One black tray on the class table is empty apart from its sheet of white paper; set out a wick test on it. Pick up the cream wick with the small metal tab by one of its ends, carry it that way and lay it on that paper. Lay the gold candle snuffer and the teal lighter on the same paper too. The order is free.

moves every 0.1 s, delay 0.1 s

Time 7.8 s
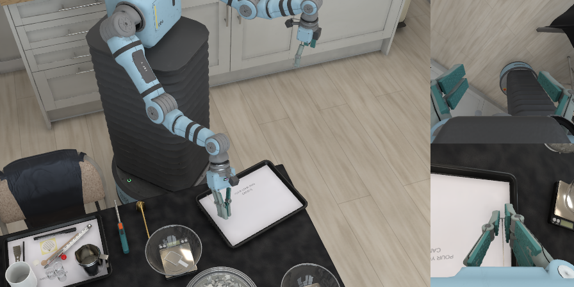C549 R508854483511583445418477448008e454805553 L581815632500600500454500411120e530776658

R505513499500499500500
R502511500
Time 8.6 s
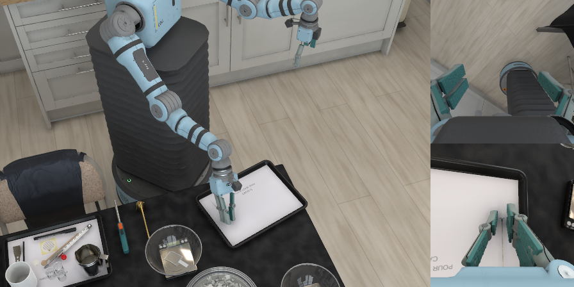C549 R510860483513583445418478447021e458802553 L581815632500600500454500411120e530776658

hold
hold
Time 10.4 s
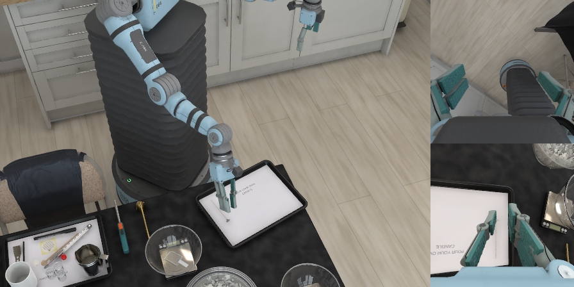C549 R510842483513583445418478447022e458783553 L581796632500600500454500411120e530757658

R476500502500502498500
R466501502499503497500
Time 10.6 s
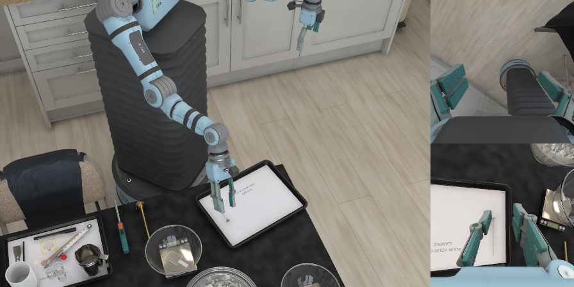C549 R506841483513582445417478448044e454786553 L581796632500600500454500411120e530757658

R457502502499505495500
R450503503499506493500 L499499500
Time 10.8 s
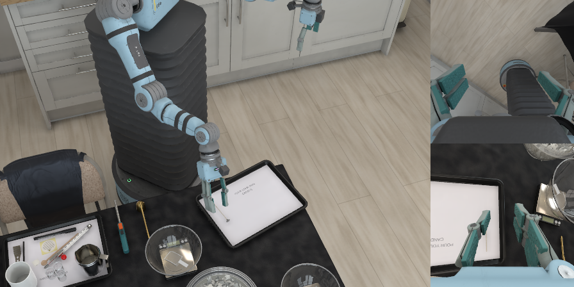C549 R498842483514582444416480450043e446791554 L581796632500600500454500411120e530757658

R446503503498506492500
R444504503498506492500
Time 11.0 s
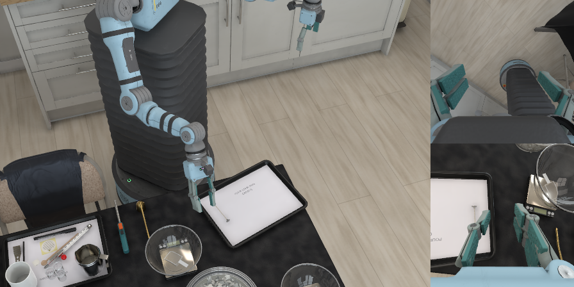C549 R488842484516580442412485454043e434796554 L581796632500600500454500411120e530757658

R443504504498506493500
R443504504498506493500
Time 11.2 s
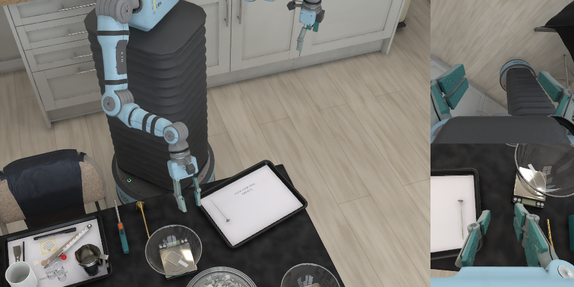C549 R476843485519578440410489458043e418797553 L581796632500600500454500411120e530757658

R443504503498506493500
R444504503498506494500
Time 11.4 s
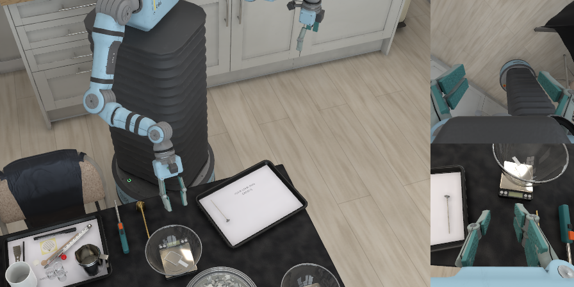C549 R464843486520576438408494462043e404795552 L581796632500600500454500411120e530757658

R450503503498505495500
R456503503498504496500
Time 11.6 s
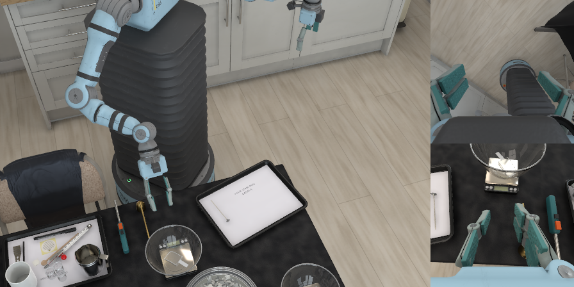C549 R453844486521574436406497466043e391788550 L581796632500600500454500411120e530757658

R465502503499503498500
R474501502
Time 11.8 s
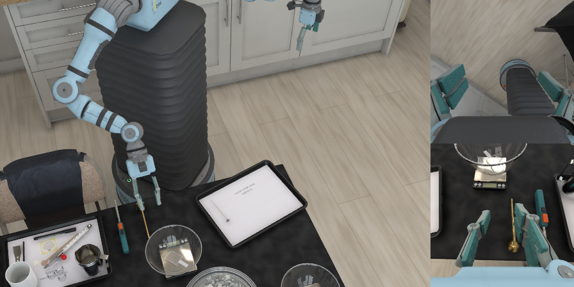C549 R444845487522572434405500468043e383781549 L581796632500600500454500411120e530757658

R486500500
R494500500
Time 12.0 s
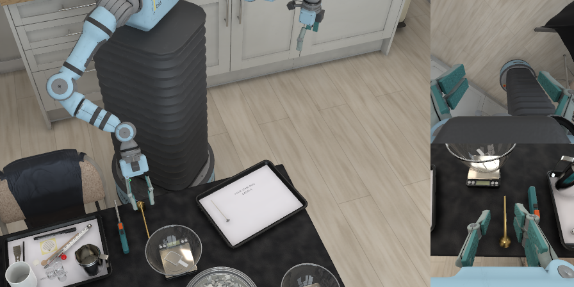C549 R439845487522572434405500468043e379776547 L581796632500600500454500411120e530757658

R499500500
hold
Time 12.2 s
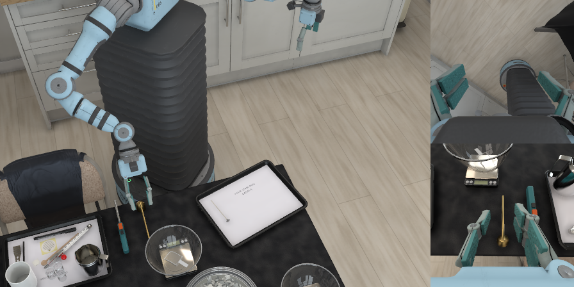C549 R439845487522572434405500469043e378775547 L581796632500600500454500411120e530757658

R500501499
R500508497
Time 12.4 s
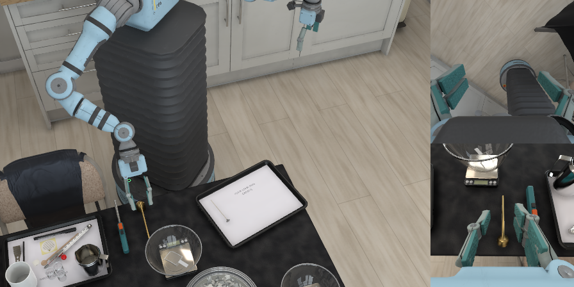C549 R439845487521572434405500469043e378775547 L581796632500600500454500411120e530757658

R500516495
R501521493
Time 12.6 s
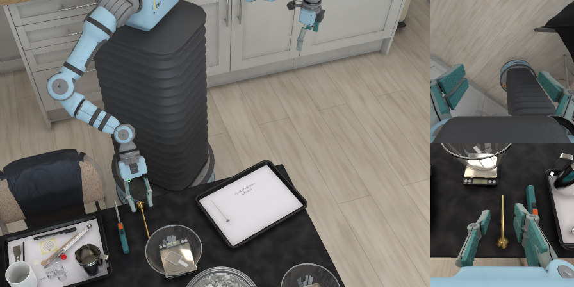C549 R439847486521572434405500469043e379777548 L581796632500600500454500411120e530757658

R501522494
R501520496
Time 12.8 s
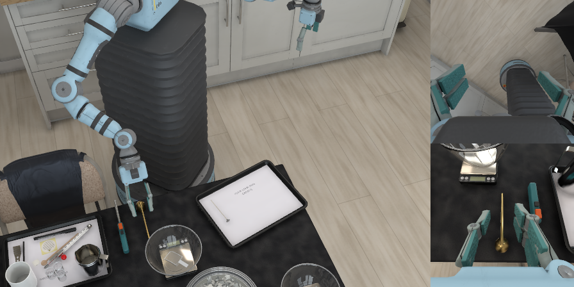C549 R439852485521572434405500469043e381782550 L581796632500600500454500411120e530757658

R501516498499500499483
R500512499
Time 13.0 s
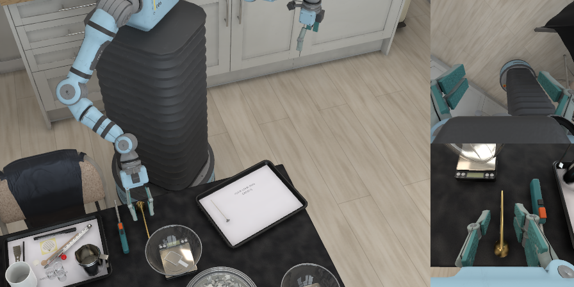C549 R439856484521572434405500469043e383786553 L581796632500600500454500411120e530757658

R500509500500500500500
hold
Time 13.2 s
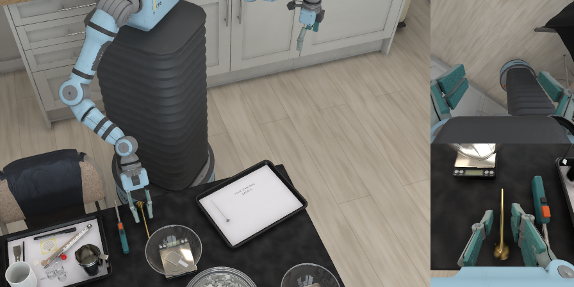C549 R439859484522572434405500469026e385788554 L581796632500600500454500411120e530757658

R500501500
hold
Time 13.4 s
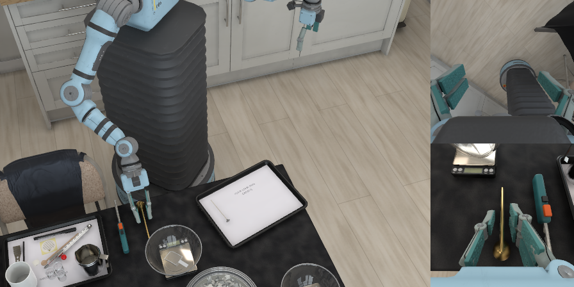C549 R439859484522572434405500469026e386789555 L581796632500600500454500411120e530757658

R500500500500500500473
hold
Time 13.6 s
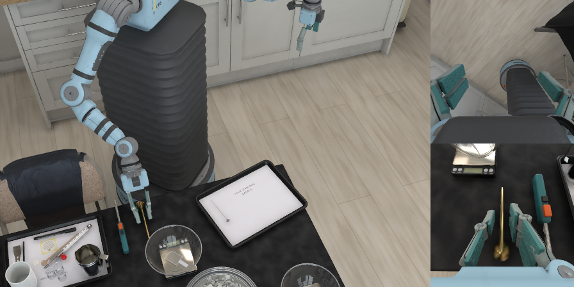C549 R439859484522572434405500469026e386789555 L581796632500600500454500411120e530757658

hold
hold
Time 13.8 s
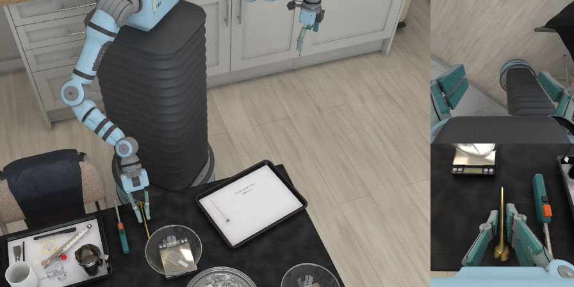C549 R439860484522572434405500469006e386789555 L581796632500600500454500411120e530757658

hold
hold
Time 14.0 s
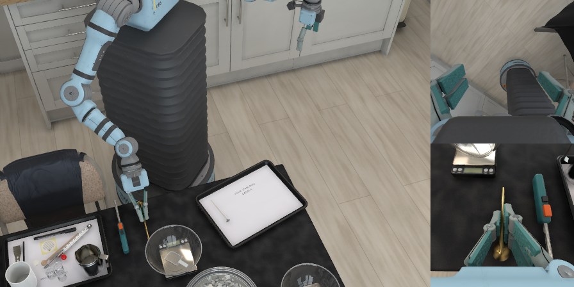C549 R439860484522572434405500469004e386789555 L581796632500600500454500411120e530757658

R500499500
R500496500
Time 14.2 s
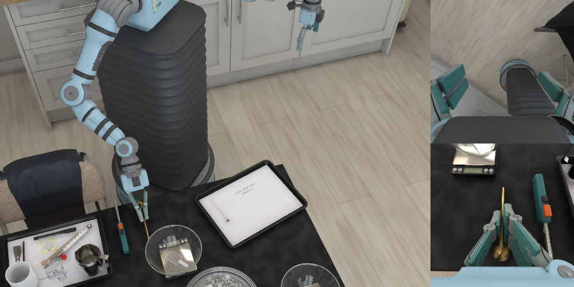C549 R439860484522572434405500469004e386789555 L581796632500600500454500411120e530757658

R500491500
R500486500
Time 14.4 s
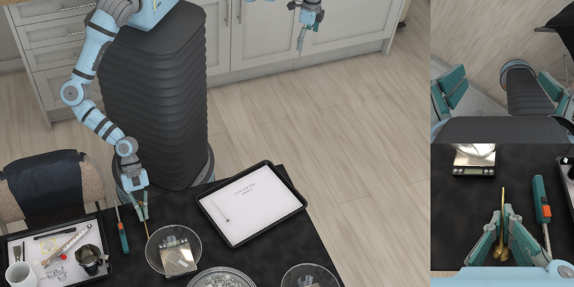C549 R439859484522572434405500469004e386789554 L581796632500600500454500411120e530757658

R500482500
R500481500
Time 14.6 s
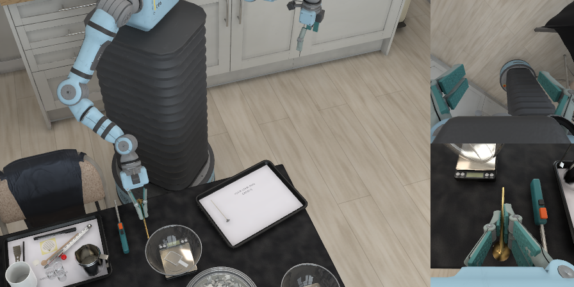C549 R439855484522572434405500469004e384787553 L581796632500600500454500411120e530757658

R500483500
R500490500
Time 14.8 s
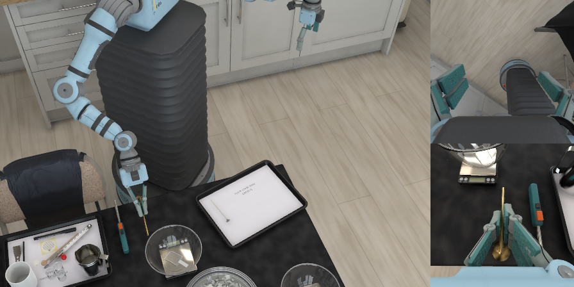C549 R439851484522572434405500469004e382783551 L581796632500600500454500411120e530757658

hold
R500499500
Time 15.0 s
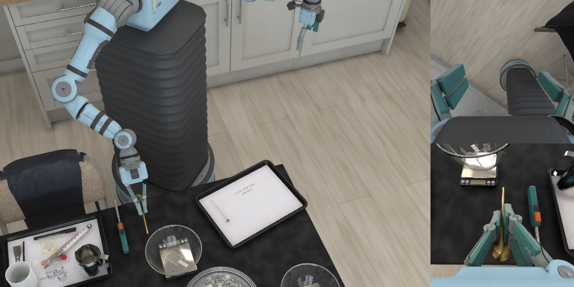C549 R439849484522572434405500469004e381781549 L581796632500600500454500411120e530757658

hold
R501498501
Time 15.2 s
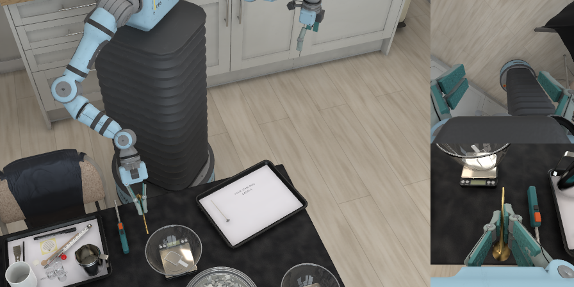C549 R439849484522572434405500469004e381781549 L581796632500600500454500411120e530757658

R505491506
R512485511
